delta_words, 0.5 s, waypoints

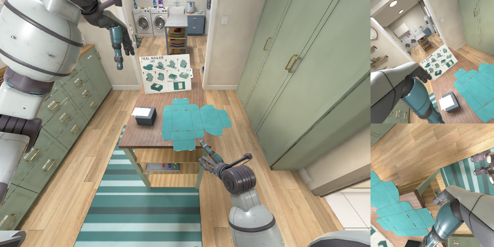R 92 602 359, -55 12 83, 13 99 -6, 119, tips 21 -14 152, 30 130 154, 6 130 154. L -246 215 569, 0 100 0, 0 0 -100, 119, tips 21 14 152, 30 -130 154, 6 -130 154. Base. Head 0 47. Camera 1546, 0 73 68, 100 0 0

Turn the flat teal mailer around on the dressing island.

R left 2 down 6 near 12 tipnear 3 cw 1 tipleft 3t500500500i500500500m500500500 L left 1 tipaway 0 B500500500
